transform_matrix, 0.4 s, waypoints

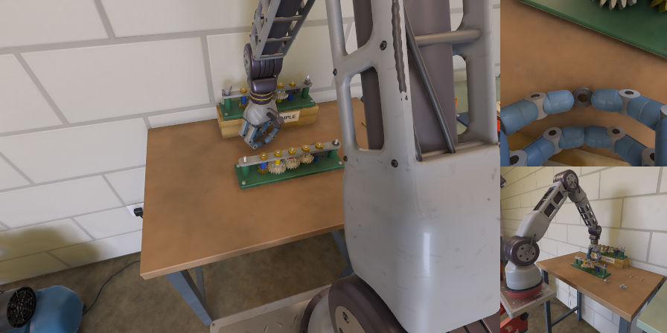R 822 -1 14, 0 0 -100, -35 94 1, 14, tips 18 -15 131, 18 15 131, -18 6 130, -18 -6 130. Base. Head -15 48. Camera 301 169 497, 65 -18 -74, -26 -97 0
matrix: -0.936 -0.352 -0.004 0.822 -0.352 0.936 0.005 -0.001 0.002 0.006 -1.000 0.014; gripper: 0.014; thumb: 0.018 -0.015 0.131; index: 0.018 0.015 0.131; middle: -0.018 0.006 0.130; ring: -0.018 -0.006 0.130
base: 0.000 0.000 0.000
head: -0.265 0.829

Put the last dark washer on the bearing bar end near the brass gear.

matrix: -0.885 -0.466 0.003 0.777 -0.466 0.885 0.003 0.038 -0.004 0.002 -1.000 0.090; gripper: 0.000; thumb: 0.018 -0.012 0.129; index: 0.018 0.009 0.128; middle: -0.018 0.002 0.128; ring: -0.018 -0.002 0.128
